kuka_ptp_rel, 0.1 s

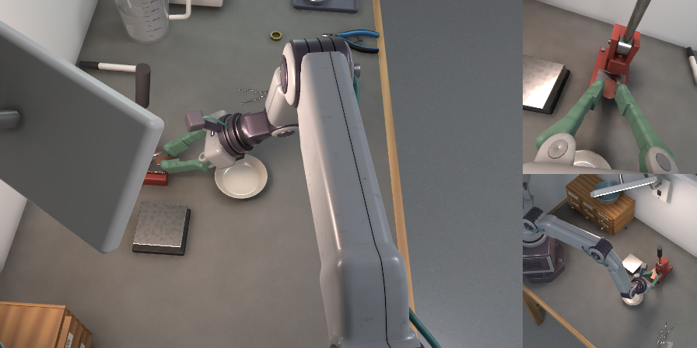R joints 35 79 79 83 55 28, 500 -136 42, 57 59 -57, 71 -70 -1, 19. Camera 74 86 740, 37 -38 -85, -67 -74 5

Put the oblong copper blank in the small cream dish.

GRIP(0.0)
